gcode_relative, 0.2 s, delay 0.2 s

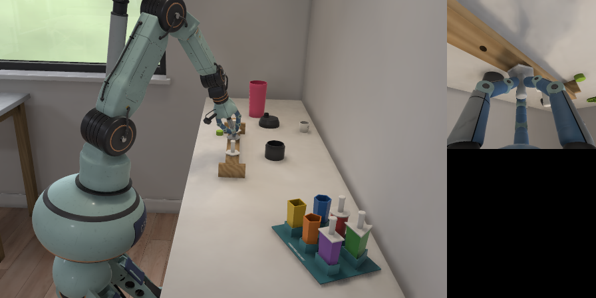R 330 418 110, 32 29 -90, -24 95 22, 10, tips 0 -13 145, 11 6 145, -12 6 145. Base. Camera 317 -1156 673, -1 93 -38, 100 3 3

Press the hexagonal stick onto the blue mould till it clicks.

G91 G1 X-0.3 Y-0.1 Z8.9 A0.0 B0.0 C0.0 S0.0
